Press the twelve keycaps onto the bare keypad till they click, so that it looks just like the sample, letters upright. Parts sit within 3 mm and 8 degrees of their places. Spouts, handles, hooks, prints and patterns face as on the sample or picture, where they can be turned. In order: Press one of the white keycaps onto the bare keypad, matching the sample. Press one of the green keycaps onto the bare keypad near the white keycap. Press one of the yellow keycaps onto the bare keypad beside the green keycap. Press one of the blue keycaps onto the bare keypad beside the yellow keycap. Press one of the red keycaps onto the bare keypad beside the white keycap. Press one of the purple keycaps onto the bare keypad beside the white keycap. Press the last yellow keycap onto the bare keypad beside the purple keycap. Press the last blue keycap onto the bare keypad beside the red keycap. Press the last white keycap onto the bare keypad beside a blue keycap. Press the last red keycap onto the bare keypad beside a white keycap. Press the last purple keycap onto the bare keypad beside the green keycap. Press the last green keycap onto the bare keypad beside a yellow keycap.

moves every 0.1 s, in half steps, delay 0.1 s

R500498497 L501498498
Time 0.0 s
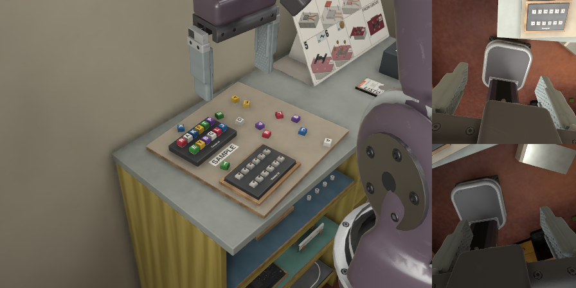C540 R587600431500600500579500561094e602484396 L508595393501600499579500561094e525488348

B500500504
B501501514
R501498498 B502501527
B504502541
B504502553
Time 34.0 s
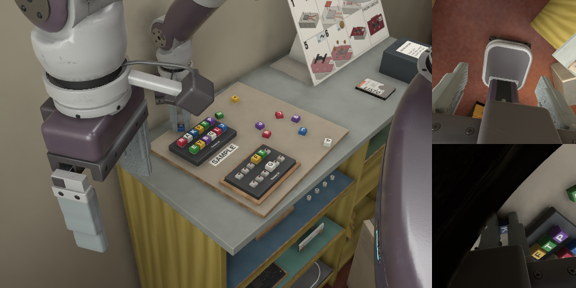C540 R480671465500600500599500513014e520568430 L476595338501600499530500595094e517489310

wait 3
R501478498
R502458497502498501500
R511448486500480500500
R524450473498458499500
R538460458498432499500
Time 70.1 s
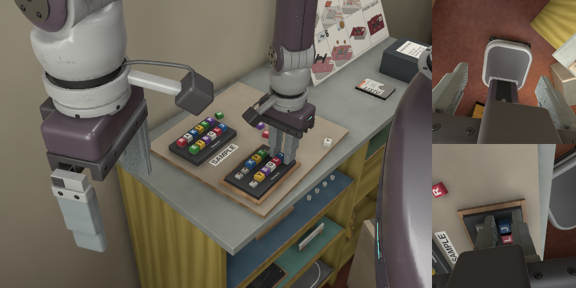C540 R532666435500600500576500435023e538540427 L476595338501600499530500595094e516488311

hold
R501482498500500500504
R503464500
R515464507500494500500
R534476519500488500500
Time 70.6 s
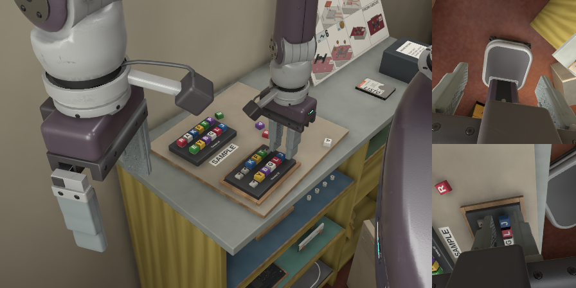C540 R532662435500600500576500435027e539536427 L476595338501600499530500595094e516488311

R559486536500480500500
R578492546500474500500
R589498552500470500500
R587504550500470500500
R570508537501476498500e557512534
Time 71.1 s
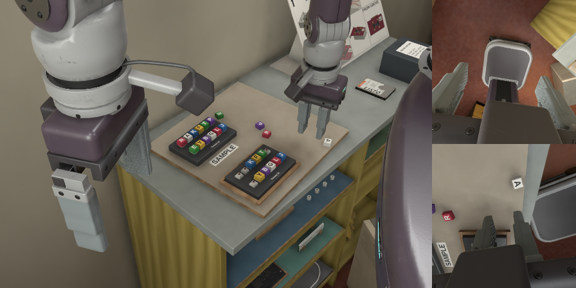C540 R550659446499600500588500453027e553533435 L476595338501600499530500595094e516488311

R548510523501484498500e537512521 Le501502498
R525508507e517510514
Re505504506
R501500498500498500500
hold
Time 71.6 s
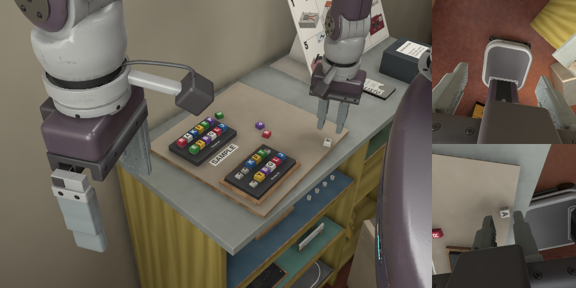C540 R558661451500600500592500461027e562535440 L476595338501600499530500595094e516489310

R501498498
hold
hold
R501512498
R501528498502502501500e501530496 Le500498500
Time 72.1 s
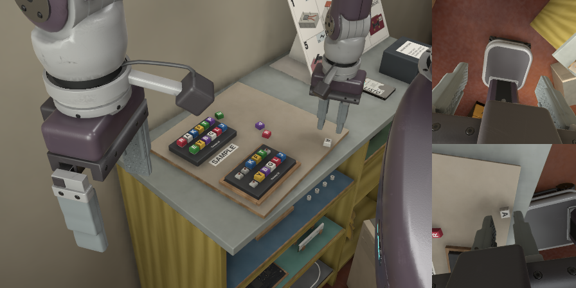C540 R558661451500600500593500462027e562535439 L476595338501600499530500595094e516489310

R501536498e503540490 Le499498502
R501534498e503538490 Le499498502
R501526498e501530498
R501518498e498520499 Le501500498
R501506498501500498500e498510499
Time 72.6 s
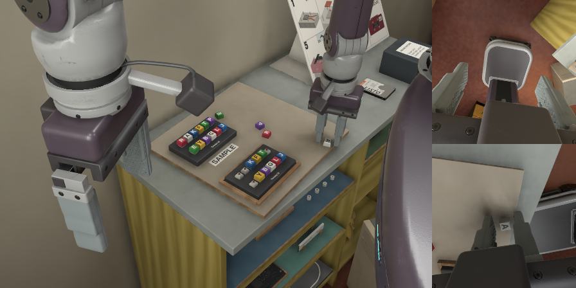C540 R558670451499600500592500461027e562543438 L476595338501600499530500595094e516489311

R501500498
hold
R501498498500500500473
hold
hold
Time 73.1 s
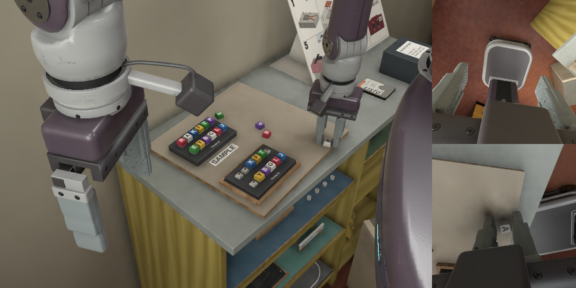C540 R558671451500600500592500461014e562545438 L476595338501600499530500595094e516489311

hold
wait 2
R501478498
R500458497500496500500
R491450493500482500500
R480454487500464500500
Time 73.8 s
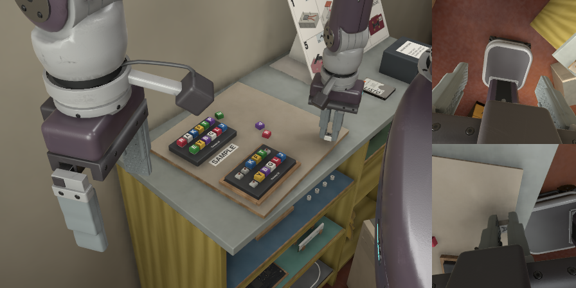C540 R558665451500600500593500464014e562541437 L476595338501600499530500595094e516488311

R466464479500438500500
R454478472500418500500
R445488467499404502500e454488477
R443490466499398502500e455492473
R443494463499396502500e454494472
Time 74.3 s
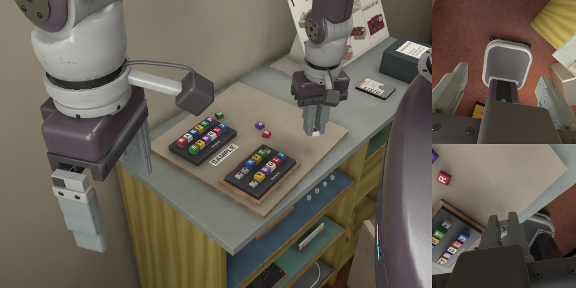C540 R547659445500600500596500529014e555533432 L476595338501600499530500595094e516489311

R441494464500396500500e455496470
R441496464500398500500e457500467 Le500498500
R442498467500398500500e458500470
R443500466499396502500e457502471
R441502464499396502500e461506469 Le500500500
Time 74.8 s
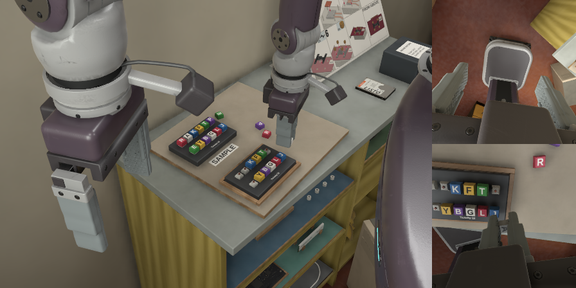C540 R532658436500600500534500594014e543533425 L476595338501600499530500595094e516488310

R443504463499396502500
R443504466500398500500
R446506468500402500500
R451506469499412502500
R460508476499432502500
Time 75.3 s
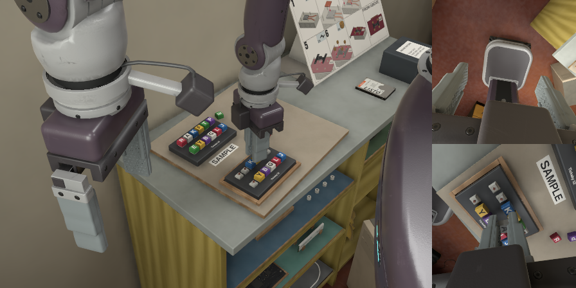C540 R517660428501600500447500585014e532535417 L476595338501600499530500595094e516488310

R475508483499452502500
R489504491500474500500
hold
hold
hold
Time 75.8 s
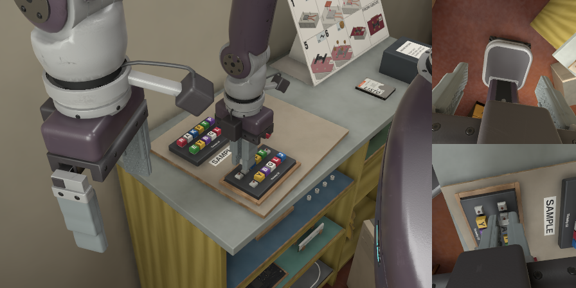C540 R512661425501600500424501565014e528537414 L476595338501600499530500595094e516488310

hold
R500506497
R500516497500500503500
R500520497
R501518498
R501514498
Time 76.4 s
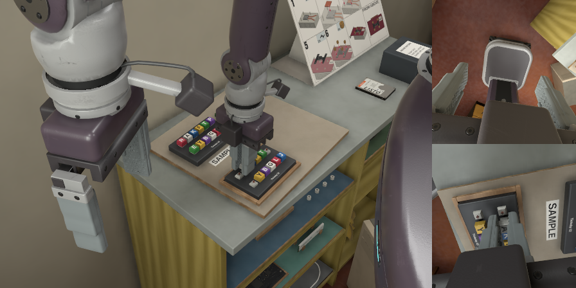C540 R512664425500600500424500565014e528539414 L476595338501600499530500595094e516488310

R501510498
R501506498
hold
hold
R501510498
R501516498
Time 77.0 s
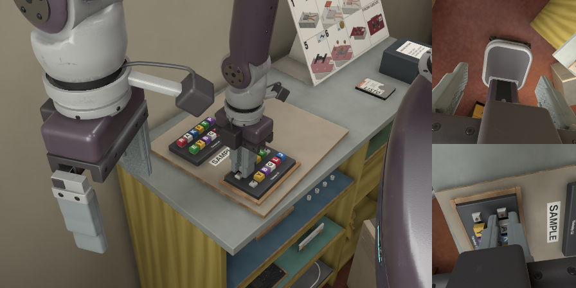C540 R512666425500600500424500565014e527541414 L476595338501600499530500595094e516489311

R501522498
R501524498
R501524498
hold
hold
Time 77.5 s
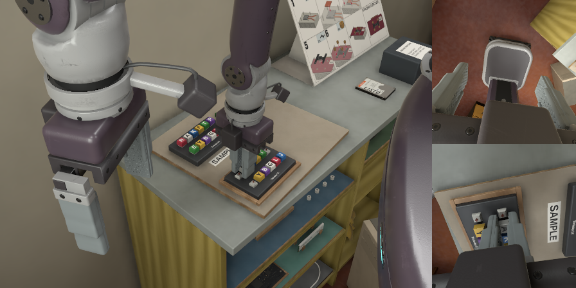C540 R512666425500600501424499565014e527542414 L476595337501600500530500595094e516489311

R501512498
R501502498498500499510
R501500498498500499509
hold
hold
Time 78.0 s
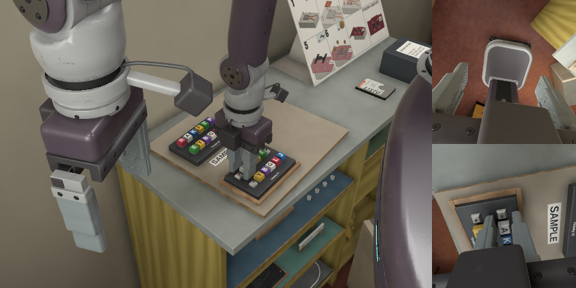C540 R512666425500600500424501565023e527542414 L476595338501600499530500595094e516489310

hold
R501496498
hold
hold
hold
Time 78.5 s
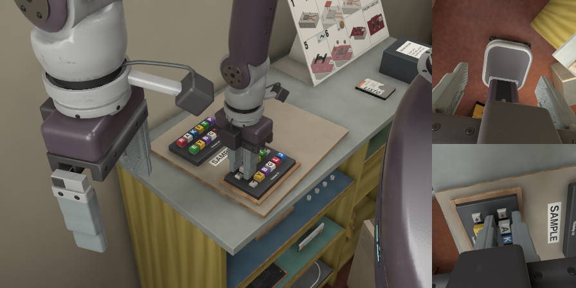C540 R512666425500600500424500565023e527541414 L476595338501600499530500595094e516488310

R501482498
R503466502
R509464517502496501500
R517474536500492500500
R530484566500488500500
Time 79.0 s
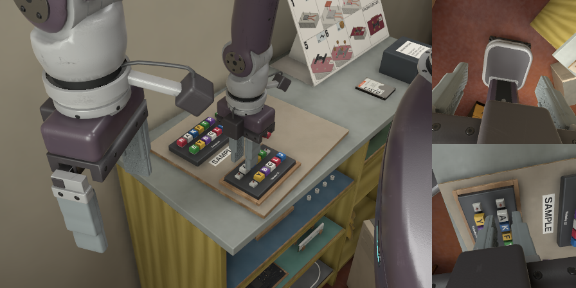C540 R513660427500600500423500564023e529537415 L476595338501600499530500595094e516488310

R540492592500484500500
R546498607500482500500
R546502604500482500500
R537508580501486498500
R525510552503492500500
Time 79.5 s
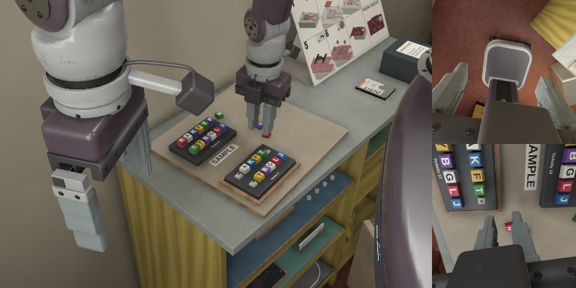C540 R524660453499600499414500551023e541538431 L476595338501600499530500595094e516488310

R513506523503496500500
R504500508
hold
R501498498
R501502498
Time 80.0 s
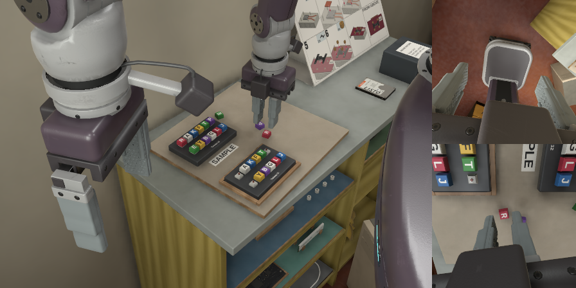C540 R525661456499600500413500550023e542540432 L476595338501600499530500595094e516488310

R501512498
R501524498
R501532496
R501532496501500498500
R501526498e500530497 Le499498502
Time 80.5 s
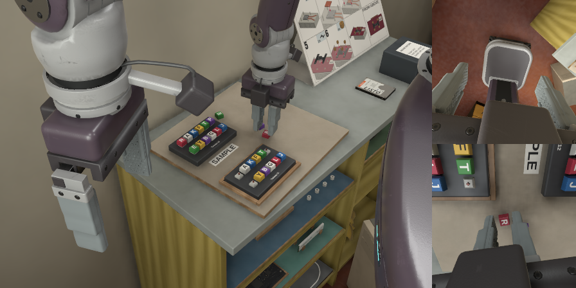C540 R525667456500600500413500550023e541544433 L476595338501600499530500595094e516488310

R501520498
R501510498
R502504497
hold
R501498498500500500477
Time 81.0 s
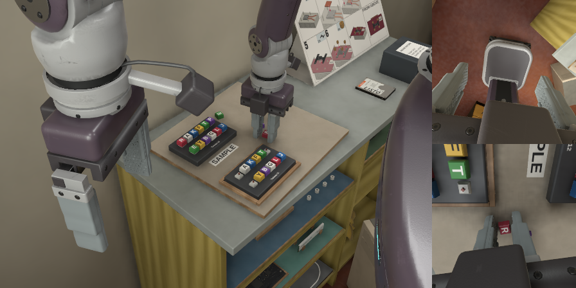C540 R525671456500600500413500550023e541549433 L476595338501600499530500595094e516488311

hold
hold
hold
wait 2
R500478497
R499460494
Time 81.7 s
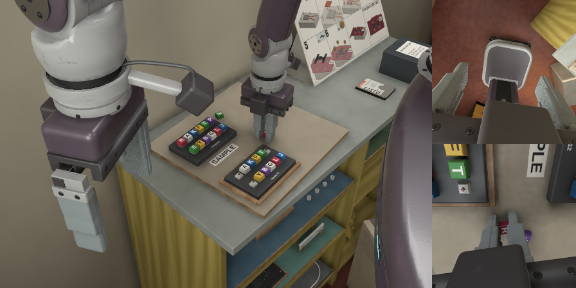C540 R525670456500600500413500550014e541549433 L476595338501600499530500595094e516488311

R492450478500504500500
R482452455500508500500
R465462422500512500500
R451476393499514502500
R445490379497518500500
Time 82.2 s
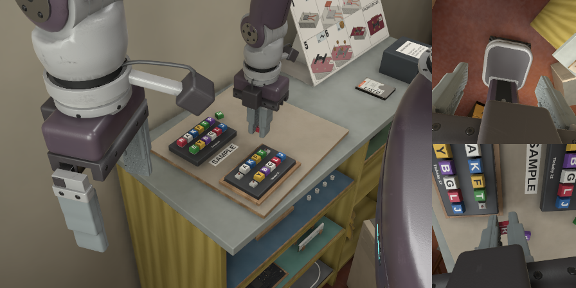C540 R520660444500600501417500555014e538538426 L476595338501600499530500595094e516488311

R447500383497518500500
R459508407499514502500
R474512436499508502500
R487510467
R496504489499502502500
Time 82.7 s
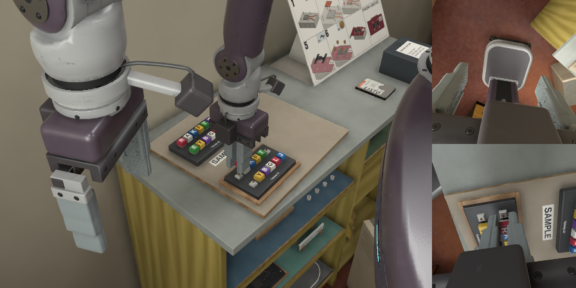C540 R509661421500600500423500564014e527536411 L476595338501600499530500595094e516488311

hold
hold
R501508498
R501516498
R501518498
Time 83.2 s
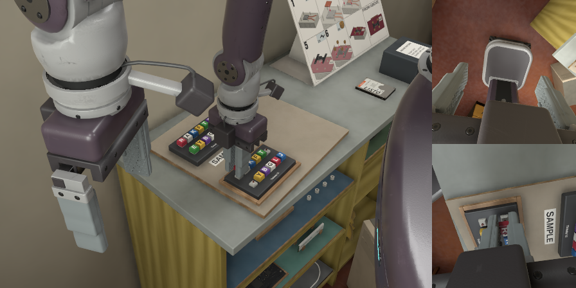C540 R509662421500600500424500565014e526538410 L476595338501600499530500595094e516488311

R501516498
R501514498
R501512498
R501506498
hold
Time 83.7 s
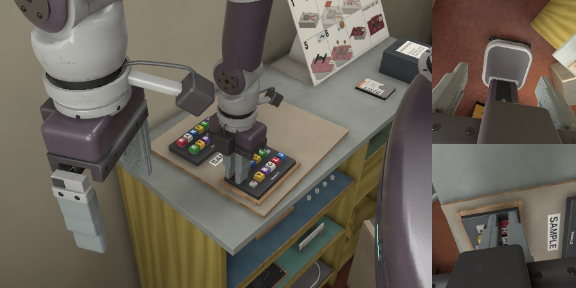C540 R509666421500600500424500565014e525541411 L476595338501600500530500595094e516488311

hold
R501510498
R501516498500500500500
R501522498
R501526498
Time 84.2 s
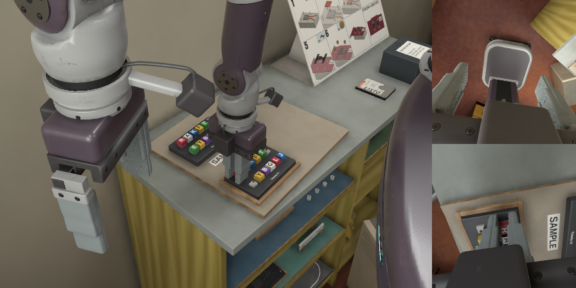C540 R509666421500600501424500565014e525542411 L476595338501600500530500595094e516488311

hold
hold
hold
R501512498
R501502498497500500510
